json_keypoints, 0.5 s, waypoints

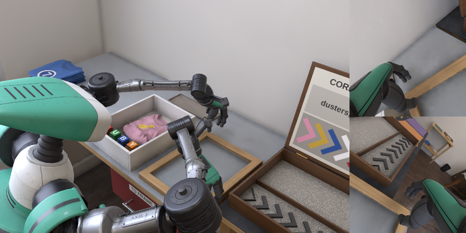R 511 -177 74, -1 6 -100, 25 -97 -6, 47, tips 15 16 124, 23 77 125, 6 78 125, -10 40 66, -22 39 60. L 744 91 70, -7 -1 -100, -97 -24 7, 47, tips 15 -16 125, 24 -77 125, 7 -78 125, -10 -40 66, -21 -39 60. Base. Camera 17 -792 873, 44 70 -56, 86 -52 2
{"right": {"points": [512.1, -185.2, 193.3, 502.7, -145.1, 75.7, 519.7, -209.8, 71.4], "thumb": [15.0, 15.6, 124.4], "index": [23.5, 77.5, 125.2], "middle": [6.2, 77.9, 125.3], "ring": [-9.9, 40.2, 65.6], "little": [-21.7, 38.7, 59.6]}, "left": {"points": [752.0, 92.6, 189.6, 711.6, 82.9, 72.1, 776.3, 99.0, 67.6], "thumb": [14.7, -15.7, 124.6], "index": [23.8, -77.5, 125.3], "middle": [6.7, -77.7, 125.2], "ring": [-10.0, -40.0, 66.0], "little": [-21.2, -38.6, 59.9]}, "base": [0.0, 0.0, 0.000]}

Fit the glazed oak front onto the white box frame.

{"right": {"points": [510.4, -184.1, 187.3, 501.6, -146.7, 69.5, 517.2, -205.9, 65.6], "thumb": [15.0, 18.2, 124.5], "index": [23.5, 76.4, 125.2], "middle": [6.2, 76.7, 125.3], "ring": [-9.9, 40.2, 66.6], "little": [-20.7, 38.7, 59.6]}, "left": {"points": [751.3, 92.0, 184.1, 712.6, 82.7, 66.5, 774.4, 98.2, 62.2], "thumb": [14.7, -17.7, 124.6], "index": [23.8, -76.5, 125.3], "middle": [6.7, -76.7, 125.2], "ring": [-10.1, -40.1, 65.6], "little": [-20.9, -38.6, 59.9]}, "base": [-0.1, -0.1, 0.000]}
